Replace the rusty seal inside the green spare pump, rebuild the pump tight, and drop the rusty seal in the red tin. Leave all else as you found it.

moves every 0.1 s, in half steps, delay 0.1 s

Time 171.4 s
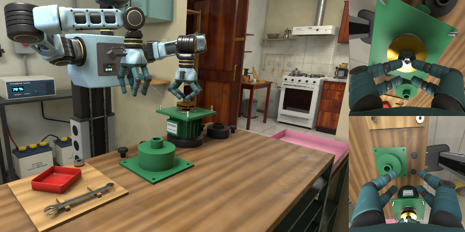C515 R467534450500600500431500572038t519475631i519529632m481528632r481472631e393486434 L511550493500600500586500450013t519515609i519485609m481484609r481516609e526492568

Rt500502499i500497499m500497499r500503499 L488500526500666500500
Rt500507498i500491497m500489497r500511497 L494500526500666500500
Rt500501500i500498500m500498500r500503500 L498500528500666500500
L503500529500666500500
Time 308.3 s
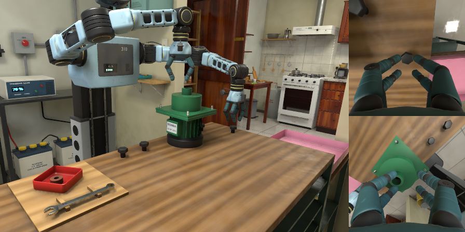C515 R504527491500600500400500492039t519472631i519527631m481527631r481472631e437483459 L573577532500600501576500565024t519520631i519480631m481480631r481520631e531507595

R437542459497348500500
R438542461498348501500
R438542458500348500500
R438542458498348501500
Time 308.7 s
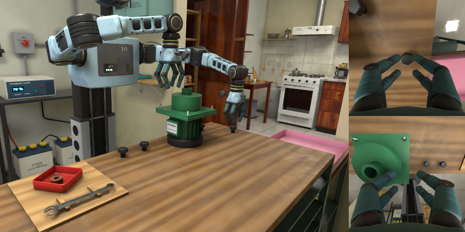C515 R495533485501600500437500422039t519472631i519527631m481527631r481472631e429489449 L573578532500600500576500565025t519521631i519480631m481479631r481521631e531507595

R438542458498348501500e447532456
R439542460498348501500e445530460
R439544460498348501500e442530463 Le498494491
R439548460498346501500
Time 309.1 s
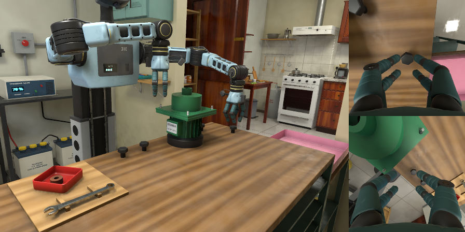C515 R486540478501600500514500401039t519472631i519527631m481527631r481472631e421494441 L573578532500600500576500565025t519521631i519479631m481479631r481521631e531507595

R439566460498350501500
R442594460498354501500
R449624465498372501500
R460648474500400500500
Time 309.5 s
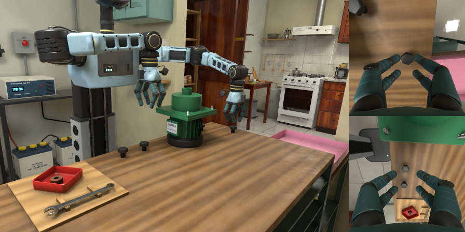C515 R477551472501600500581499441039t519472631i519527631m481527631r481472631e411501436 L572578532500600500576500565025t519521631i519479631m481479631r481521631e531506595

R473648484500434500500 L498498501
R484626493500462500500
R490590498
R494550500
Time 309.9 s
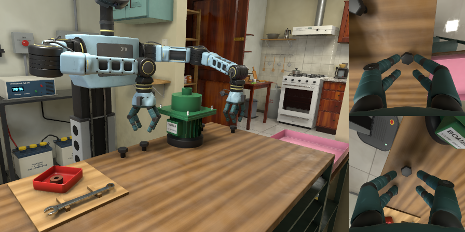C515 R473573469500600500597500475039t519473631i519527631m481527631r481472631e405511434 L573578532500600500576500565025t519521631i519479631m481479631r481521631e531506595

R496522501500498500500
hold
hold
hold
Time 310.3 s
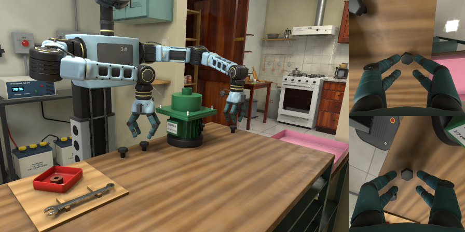C515 R473578469500600500597500477039t519473631i519527631m481527631r481472631e405513434 L573578532500600500576500565025t519521631i519479631m481479631r481521631e531506595

hold
hold
R500498500
hold
R500500500
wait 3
R497516503500496500500t500505500i500495500m500496501r500504501 L497516500500488500500
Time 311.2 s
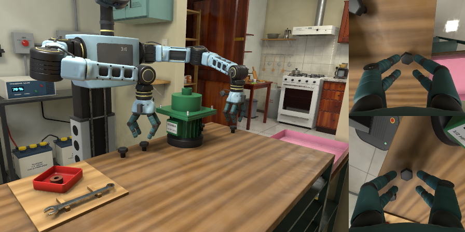C515 R473578469500600500597500477039t519473631i519527631m481527631r481472631e405514434 L573578532500600500576500565025t519521631i519479631m481479631r481521631e531506595

R497534503500494500500 L497534503500476500500
R497550503500494500500t500505500i500495500r500504500 L497548503500476500500
R498552501t500501500i500498500m500498500r500502500 L497550503
R498538501t500506498i500490497m500490497r500510497 L498536501
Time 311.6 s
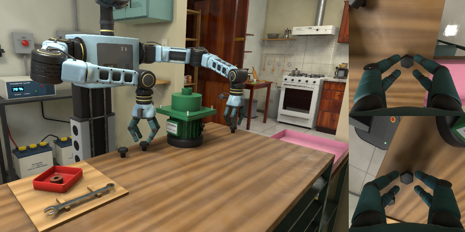C515 R473583469500600500598500479029t519478631i519523631m481524631r481476631e406515435 L573583532500600500570500572025t519521631i519479631m481479631r481521631e531508594

Rt500501500i500498500m500497500r500503500
Rt500507498i500488497m500488497r500511497
Rt500499501i500503501m500502501r500498501 L496502501
hold
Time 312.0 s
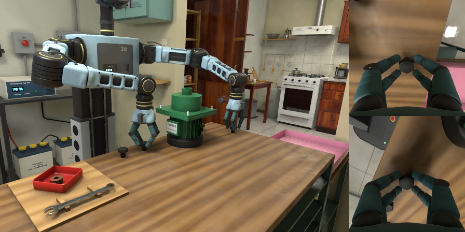C515 R473587469500600500598500479018t519482630i519516630m481516630r481483630e406517435 L573587532500600500568500573025t519521631i519479631m481479631r481521631e531510593

hold
Rt500504501i500497501m500497501r500503501 L497498500500498500500t500495500i500505500m500504500r500496500
Rt500504500i500496500
Rt500505500 Lt500495500i500505500m500504500r500496500
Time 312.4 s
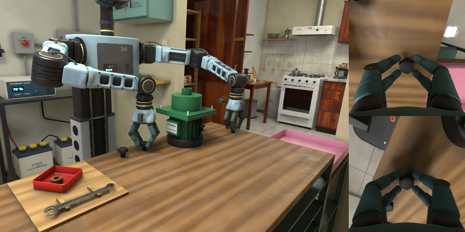C515 R473587469500600500598500479021t519482631i519519631m481518631r481481631e406517435 L573587532500600500568500573021t519519631i519481631m481480631r481519631e531510593

Rt500505500i500495500m500495500r500505500 Lt500495500i500505500m500504500r500496500
Rt500505500m500494500r500505500 Lt500495500i500505500m500504500r500496500
Rt500505500i500496500r500505500 Lt500495500i500505500m500504500r500496500
Rt500505500i500495500m500494500r500505500 Lt500495500i500505500m500504500r500496500
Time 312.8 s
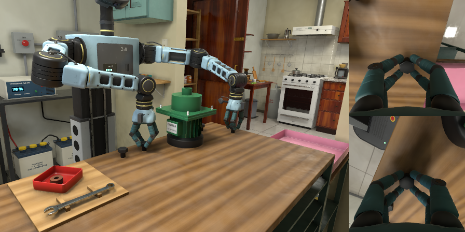C515 R473587469500600500598500479010t519488631i519513631m481513631r481487631e406517435 L573587532500600500568500574009t519513631i519487631m481485631r481515631e531510593

Rt500505500i500495500m500494500r500506500 Lt500495500i500505500m500504500r500496500
Rt500506500i500500501m500493499r500500499 Lt500494500i500503500m500505500r500500501
Rt500503499i500498499m500496498r500503499 Lt500494500i500500499m500505500r500501500
Rt500505497i500493497m500492496r500507497 Li500500499m500506499
